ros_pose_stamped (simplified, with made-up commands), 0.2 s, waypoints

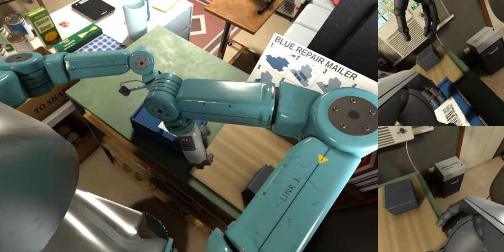R 366 -197 212, 59 -29 -76, -80 -34 -49, 47, tips 15 16 124, 21 78 125, 4 77 125. L 449 -55 111, -7 -1 -100, 20 98 -3, 42, tips 15 -19 124, 21 -75 126, 4 -76 125. Base. Camera 108 -182 720, 50 9 -86, 32 -94 9
right_pose: {position: {x: 0.3656, y: -0.1967, z: 0.2120}, orientation: {x: -0.744, y: 0.569, z: -0.343, w: 0.067}}
right_gripper: {position: 0.0468}
right_thumb: {thumb_x: 0.0149, thumb_y: 0.0159, thumb_z: 0.1241}
right_index: {index_x: 0.0213, index_y: 0.0778, index_z: 0.1252}
right_middle: {middle_x: 0.0040, middle_y: 0.0775, middle_z: 0.1252}
left_pose: {position: {x: 0.4495, y: -0.0548, z: 0.1109}, orientation: {x: -0.103, y: -0.994, z: 0.010, w: 0.034}}
left_gripper: {position: 0.0417}
left_thumb: {thumb_x: 0.0149, thumb_y: -0.0187, thumb_z: 0.1243}
left_index: {index_x: 0.0209, index_y: -0.0754, index_z: 0.1259}
left_middle: {middle_x: 0.0037, middle_y: -0.0756, middle_z: 0.1252}
base: {forward: 0.0000, left: 0.0000, turn_left: 0.000}

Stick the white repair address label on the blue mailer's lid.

right_pose: {position: {x: 0.3647, y: -0.1964, z: 0.2124}, orientation: {x: -0.744, y: 0.569, z: -0.344, w: 0.067}}
right_gripper: {position: 0.0466}
right_thumb: {thumb_x: 0.0151, thumb_y: 0.0163, thumb_z: 0.1241}
right_index: {index_x: 0.0213, index_y: 0.0779, index_z: 0.1252}
right_middle: {middle_x: 0.0041, middle_y: 0.0776, middle_z: 0.1252}
left_pose: {position: {x: 0.4587, y: -0.0198, z: 0.1435}, orientation: {x: -0.095, y: -0.994, z: 0.048, w: 0.030}}
left_gripper: {position: 0.0484}
left_thumb: {thumb_x: 0.0148, thumb_y: -0.0155, thumb_z: 0.1242}
left_index: {index_x: 0.0209, index_y: -0.0783, index_z: 0.1250}
left_middle: {middle_x: 0.0037, middle_y: -0.0785, middle_z: 0.1251}
